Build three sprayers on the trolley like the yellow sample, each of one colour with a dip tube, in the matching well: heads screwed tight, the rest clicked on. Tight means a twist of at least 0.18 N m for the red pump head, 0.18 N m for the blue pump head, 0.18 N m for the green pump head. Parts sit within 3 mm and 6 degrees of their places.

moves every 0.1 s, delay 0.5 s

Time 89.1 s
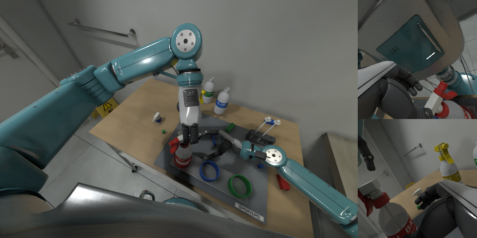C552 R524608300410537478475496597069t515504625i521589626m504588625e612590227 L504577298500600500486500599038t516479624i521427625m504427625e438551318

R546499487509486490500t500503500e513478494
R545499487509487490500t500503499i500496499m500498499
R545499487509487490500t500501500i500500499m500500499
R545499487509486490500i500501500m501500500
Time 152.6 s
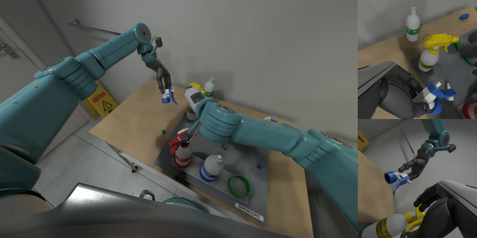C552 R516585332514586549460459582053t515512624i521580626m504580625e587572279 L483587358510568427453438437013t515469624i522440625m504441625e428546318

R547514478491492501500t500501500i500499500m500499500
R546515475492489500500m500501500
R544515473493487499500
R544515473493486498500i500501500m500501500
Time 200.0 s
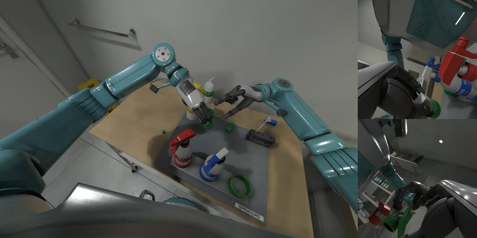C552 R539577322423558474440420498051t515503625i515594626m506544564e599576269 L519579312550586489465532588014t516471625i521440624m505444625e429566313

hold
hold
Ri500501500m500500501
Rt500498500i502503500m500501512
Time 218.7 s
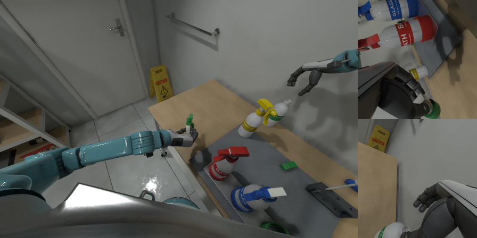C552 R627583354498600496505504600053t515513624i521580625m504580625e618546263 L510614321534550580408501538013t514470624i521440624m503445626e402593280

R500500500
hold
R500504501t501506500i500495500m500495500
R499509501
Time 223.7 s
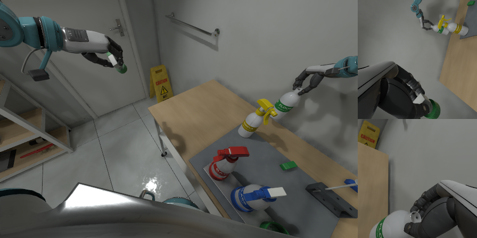C552 R632584356500600501509499600018t516528625i521562625m504561625e618547262 L446549349511581557406528478013t514471624i521441624m502445626e369542272

B483486488
R502499497 L502499497500500500500 B473478482
B464472476
B457468471
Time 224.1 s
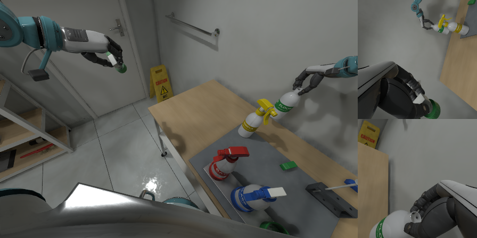C552 R632584356500600501509499600018t516528625i521562625m504561625e618547262 L446549349511581558407528478013t514471624i521441624m502445626e369541272

B452465468
L500499499 B449463466
B449462466
B450463467
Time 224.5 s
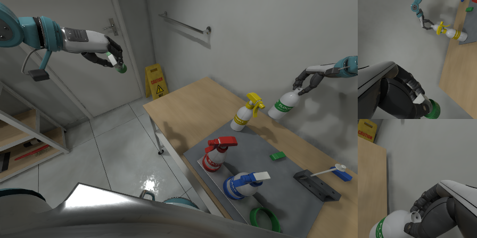C552 R632584355500600500510500600018t516528625i521562625m504561625e617547265 L446549349511581557407528478013t514471624i521441624m502445626e368541273

B454465469
B459469472
B467475477
B475481482
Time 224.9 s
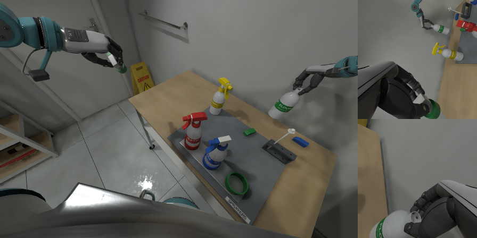C552 R632584356500600501509499600018t516528625i521562625m504561625e616547267 L446549349511581558407528478013t514471624i521441624m502445626e367541274

B484488489
hold
hold
hold
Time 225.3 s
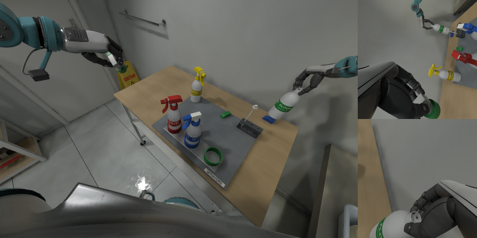C552 R632584356500600501509499600018t516528625i521562625m504561625e617547265 L446549349511581558407528478013t514471624i521441624m502445626e367541274

hold
hold
hold
hold
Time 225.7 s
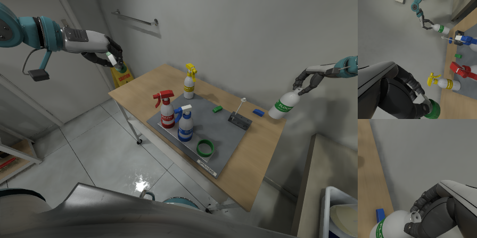C552 R632584356500600501509499600018t516528625i521562625m504561625e618548262 L446549349511581558407528478013t514471624i521441624m502445626e369541273

hold
hold
R498498499500499500500
R494496497500498500500
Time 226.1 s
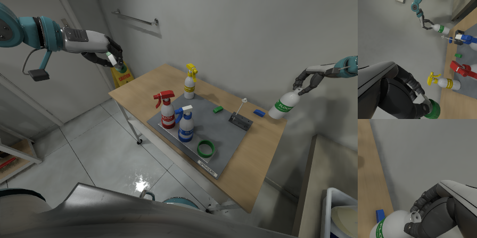C552 R632584356500600501509499600018t516528625i521562625m504561625e618547262 L446549349511581558407528478013t514471624i521441624m502445626e369541272

R489493495500496500500
R485491492500494500500
R478488490500491500500
R472487487500489500500
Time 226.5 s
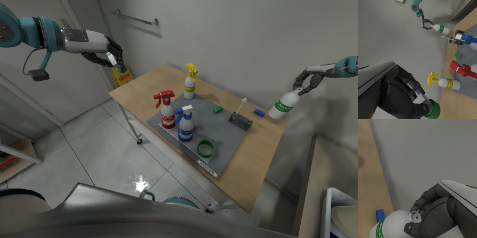C552 R632584356500600501509499600018t516528625i521562625m504561625e618547262 L446549349511581558407528478013t514471624i521441624m502445626e369541272

R465487484500486500500
R460487480499484501500t502516495
R456489479499483501500t502518494i499491497m500494498
R453491478500483500500t502520494i499489497m500493498
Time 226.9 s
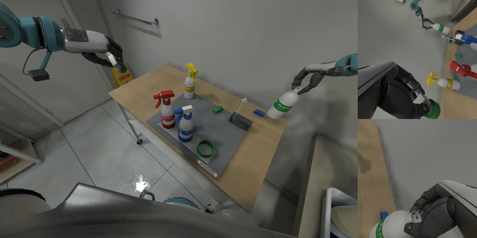C552 R627581353500600501503499600018t516528625i521562625m504561625e620547260 L446549349511581558407528478013t514471624i521441624m502445626e369541272

R451494477500482500500t502520493i499488496m500492497
R451497476499482501500e503500494
R450499477499482501500e501500498
R450500477499482501500e500501500
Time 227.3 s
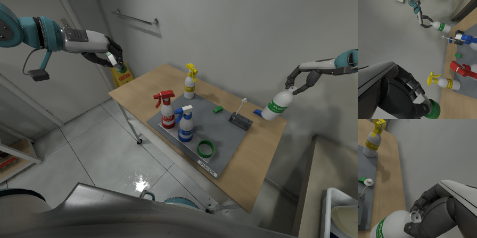C552 R612575346500600501482499598018t516529625i521562625m504561625e623547255 L446549349511581558407528478013t514471624i521441624m502445626e369541272

R450500477499482501500
R450500476500482501500
R450501477500482500500
R451503477500482500500t501519494
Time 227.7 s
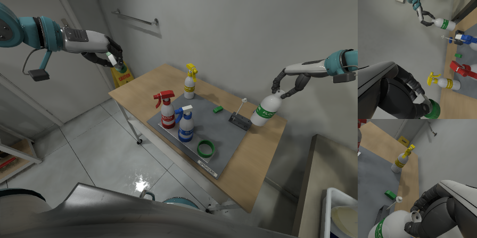C552 R592573337501600501458499591017t516530624i521563625m503561626e625548251 L446549349511581558407528478013t514471624i521441624m502445626e369541272

R452507478499483501500
R452510478499483501500t500513496i500491497m501494497
R454512478500483500500
R458514480500483500500
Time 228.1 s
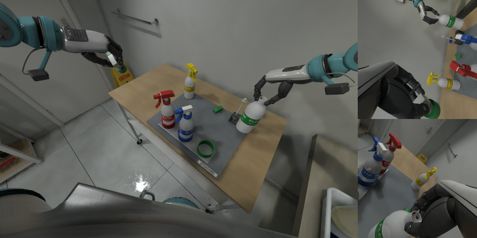C552 R571573327500600501436499577017t516530624i521563625m503561626e624549252 L446549349511581558407528478013t514471624i521441624m502445626e369541272

R463516483499485501500i499492498
R469516485499488501500
R476514488500490500500
R481511491500492500500 Li499505498m502511494
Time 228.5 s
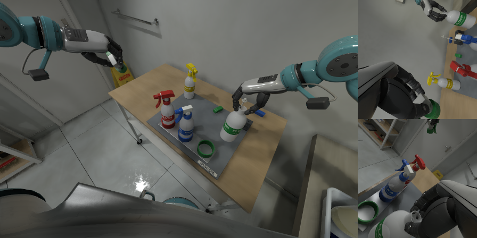C552 R551576318500600501419500559018t516529624i521562625m503561625e620551257 L446549349511581558407528478013t514471624i521441624m502445626e369541272

R487507494500495501500
R492505496500497501500
hold
hold
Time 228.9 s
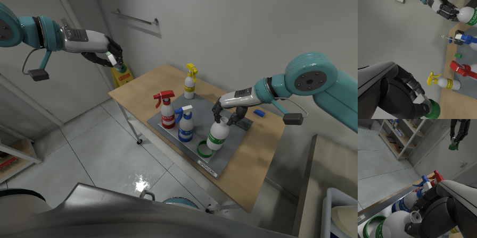C552 R536583311500600500409500542018t515529624i521562625m504561625e615556263 L446549349511581558407528478013t514471624i521441624m502445626e369541272

hold
R500500501
R499502503499500501500e500498501
R498504504
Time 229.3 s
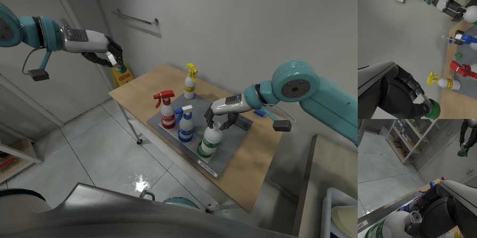C552 R531586309499600500406499535018t515529624i521562626m504561625e613559265 L446549349511581558407528478013t514471624i520441624m503445626e369541272

R499505504499500501500
R499505502499500501500
R500505501
R500506500
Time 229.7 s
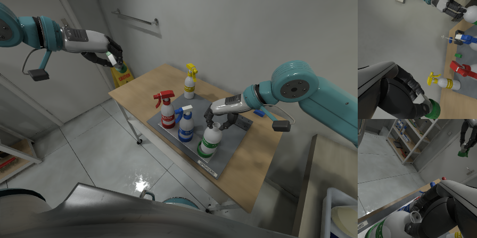C552 R531586309499600500406499535018t515529624i521562626m504561625e612559266 L446549349511581558407528478013t514471624i520441624m503445626e369541272

R500506500
R500506500
R500506500
R500506500
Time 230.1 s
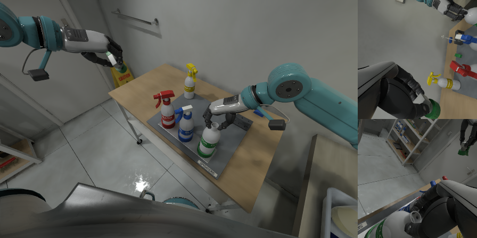C552 R531588311497600498406498535018t515529624i521562626m504561625e612559266 L446549349511581558407528478013t514471624i520441624m503445626e369541272

R500506500
R500506500
R500506500
R500506500
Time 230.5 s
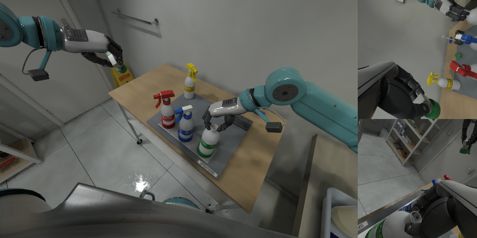C552 R531590311497600498406498535018t515529624i521562626m504561625e612560265 L446549349511581558407528478013t514471624i520441624m503445626e369541272

R500506500
R500505500
R500505500
R500506500
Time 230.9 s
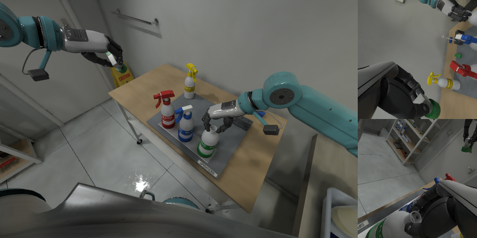C552 R531593311497600498406498535018t515529624i521562626m504561625e612562265 L446549349511581558407528478013t514471624i520441624m503445626e369541272

hold
R500502500
hold
hold
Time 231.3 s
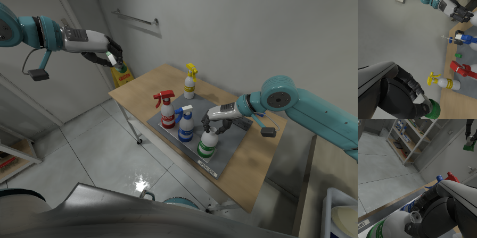C552 R531595311497600498406498535018t515529624i521562626m504561625e612563264 L446549349511581558407528478013t514471624i520441624m503445626e369541272

Rt500509498i500494498m500496499
Rt500502500i500499500m500499500
R500500500t500499500i500501500m500501500
R500499500t500499500i500502500m500502500
R500495500t500499500i500502500m500502500
R500490500t500498500i500503500m500503500
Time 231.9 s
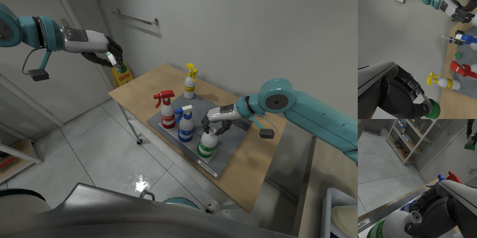C552 R531597311497600499406498535018t515529624i521562626m504561625e612563264 L446549349511581558407528478013t514471624i520441624m503445626e369541272

R500485500t500494500i500507500m500508500
R500482500t500489500i500512500m500513500
R500484500t500491500m501512500
R500489500
R500494500
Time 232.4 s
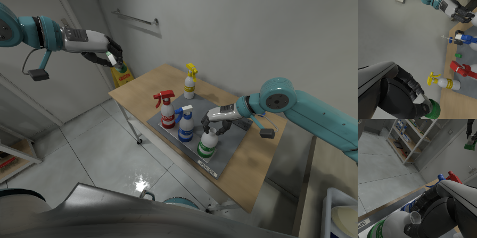C552 R531596311497600498406498535022t515527624i521564626m503563626e612563264 L446549349511581558407528478013t514471624i520441624m503445626e369541272

hold
hold
hold
hold
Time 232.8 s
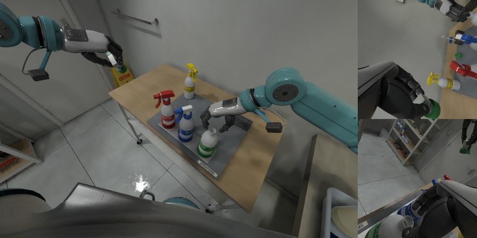C552 R531590311497600499406498535042t515518624i521575626m503575626e612560265 L446549349511581558407528478013t514471624i520441624m503445626e369541272

Rt500497501i499505501m500495498 Lt499484495i500504499
Rt500489501i497514501m500480487
Rt500479500i495521500m501471471
Rt500476498i495521498m502472457
Rt500482498i496516497m502485463
Rt500490498m501495481
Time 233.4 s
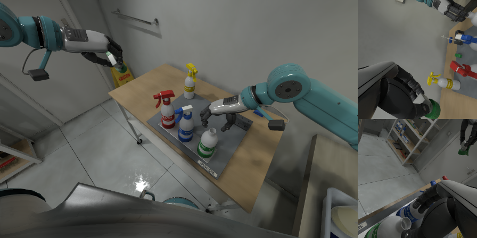C552 R531588311497600498406498535047t515516624i521577626m504577626e612560266 L446549349511581558407528478013t514471624i520441624m503445626e369541272

Rm500498493
Rm500500496
R501500501t500503501i500496501
R506500506t500509501i500490501
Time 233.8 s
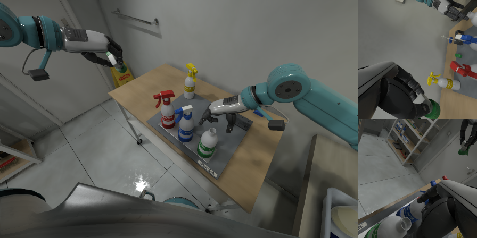C552 R531588311497600498406498535064t515494625i516600626m506545590e612560266 L446549349511581558407528478013t514471624i520441624m503445626e369541272

R512499512t500511501i500488501
R523498523500501500500t500512500
R533497532t500511500i500492499
R540497538501501499500t500512500i500490500
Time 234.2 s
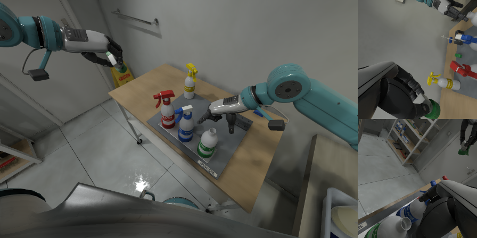C552 R531588311497600498406498535071t515488623i515604624m506543576e612560266 L446549349511581558407528478013t514471624i520441624m503445626e369541272

R541497540501502499500t500514500i500489500
R542496541501502499500t500512500i500488500
R542496540501502498500t500511500i500490500
R542497540t500503500i500496500
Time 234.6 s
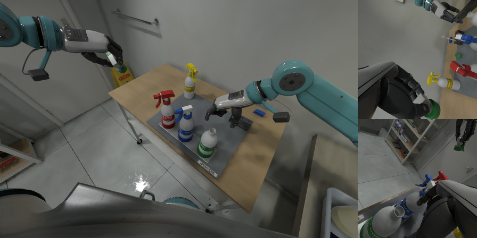C552 R538588317497600498407498536052t515501624i515591626m506544574e613559265 L446549349511581558407528478013t514471624i520441624m503445626e369541272

R541497541t500498500i500498500e486485518
R540497540501502499500t500502500i500499500
R538497537501502498500t500504500i500493499m500500499
R528498527t501513498i501486497m500500497
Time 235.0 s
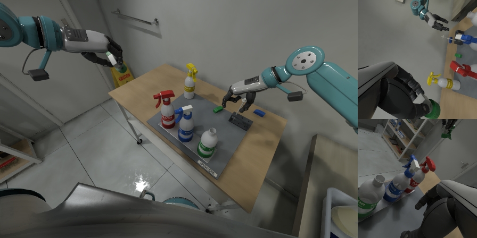C552 R555586334498600499407499538031t515515624i515577626m506544574e612557267 L446549349511581558407528478013t514471624i520441624m503445626e369541272

R518498518501501498500t500501500i500499500m500500501
R509499509t500499500i500505500m500500501
Ri499508501
hold
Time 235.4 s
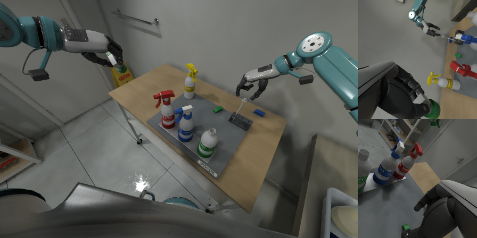C552 R572585350499600499408499540027t515517624i515574626m506544574e607552274 L446549349511581558407528478013t514471624i520441624m503445626e369541272

hold
R500506501500500500500t500503500i500499500
R500513501t500506500i500496500
R500522500t500505500
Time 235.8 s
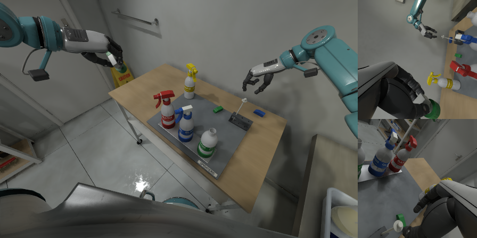C552 R579584356500600500409500541021t515522624i516571625m506543574e600547280 L446549349511581558407528478013t514471624i520441624m503445626e369541272

R500526500t500504500i500496500
R500523500t500504500i500496500
R499516500i500496500
R500508500t500504500i500496500
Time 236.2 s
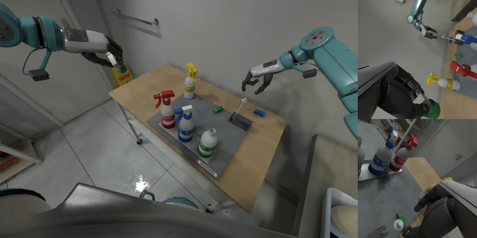C552 R579586357500600500409500541021t515522624i515572625m506543574e600547280 L446549349511581558407528478013t514471624i520441624m503445626e369541272

R500503500t500504500i500496500
Ri500496500
Rt500504500i500496500
Rt500504500i500496500
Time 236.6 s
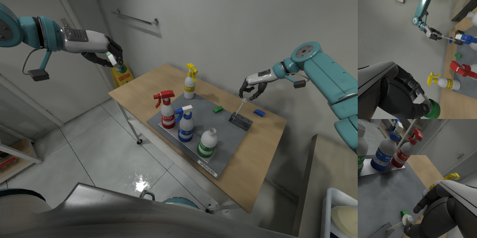C552 R579595357500600500409500541013t515527624i515568625m506543574e599552280 L446549349511581558407528478013t514471624i520441624m503445626e369541272

Ri500496500
Rt499504500i500496500
Rt500504500i501495500
Rt500501499i500498499
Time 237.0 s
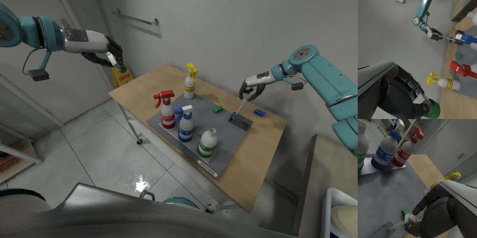C552 R579597357500600500409500541007t515532624i515563625m506543574e599553280 L446549349511581558407528478013t514471624i520441624m503445626e369541272

Rt501505498i501495498m500500499
Rt501509497i501492497m500500497
Rt501510497i501491497
Rm500500497
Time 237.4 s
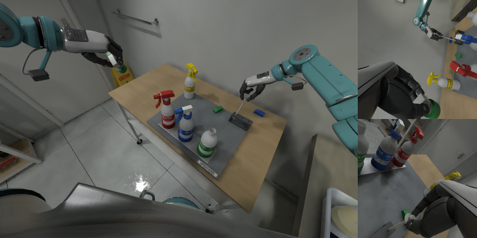C552 R579597357500600500409500541002t515535625i516560626m506543574e599553280 L446549349511581558407528478013t514471624i520441624m503445626e369541272

Rm500500497
R500497500m500500497
R500492500m500500497
R500481500
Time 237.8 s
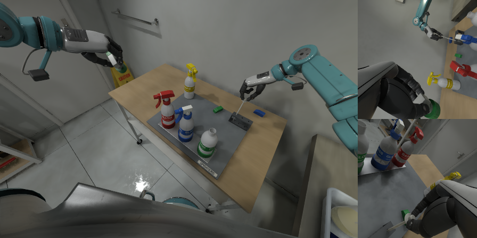C552 R579597357500600500409500541000t515536624i516558625m506544572e599553280 L446549349511581558407528478013t514471624i520441624m503445626e369541272

R500469500m500500497
R500460500
R500455500
R499454499m500500497
R496455496499499500500e498474503
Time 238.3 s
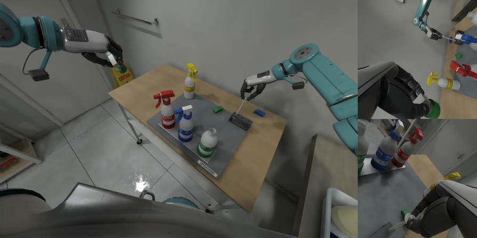C552 R579595357500600500409500541000t515536624i516558625m506544569e599552280 L446549349511581558407528478013t514471624i520441624m503445626e369541272

R490461490499497500500e502481499
R481469481500494500500m500501498e510491493
R473477473500492500500
R467483467500490500500
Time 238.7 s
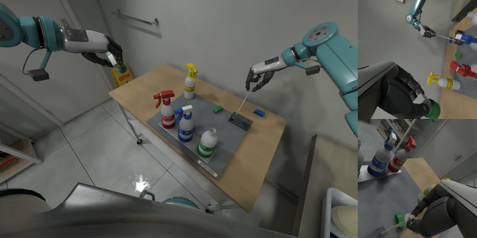C552 R579580357500600500409500541000t515536624i516558625m506544566e599545281 L446549349511581558407528478013t514471624i520441624m503445626e369541272

R463487464499489501500
R462488463499489501500
R463487463499489501500
R463487463500489501500e503499498
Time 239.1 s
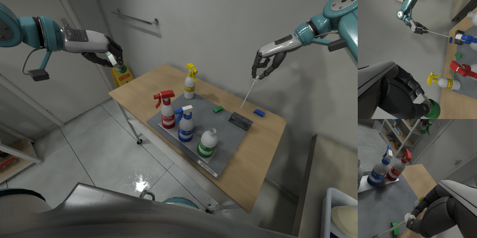C552 R575564353501600500407500537000t515536624i516558625m507544563e601538280 L446549349511581558407529478013t514471624i520441624m503445626e369541272

R462487464500489501500
R462487464499489500500
R463487464499489500500
R465487466499489501500
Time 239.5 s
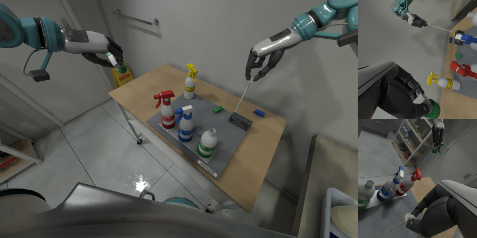C552 R560557339501600500403501523001t515536624i516558625m507545562e605540277 L446550349511581558407528478013t514471624i520441624m503445626e369541272

R470489471499491501500
R479493480500494501500
R488496489500497500500
R495498495
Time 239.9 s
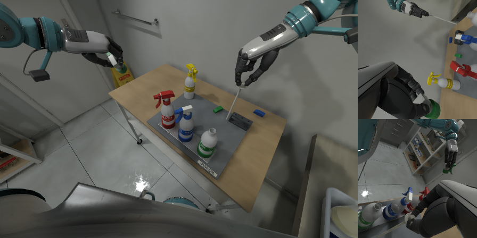C552 R545552324501600501400501507001t515536624i516558625m507545562e605540277 L446549349511581558407528478013t514471624i520441624m503445626e369541272

R499500499499499500500
hold
hold
R500501500500500501500
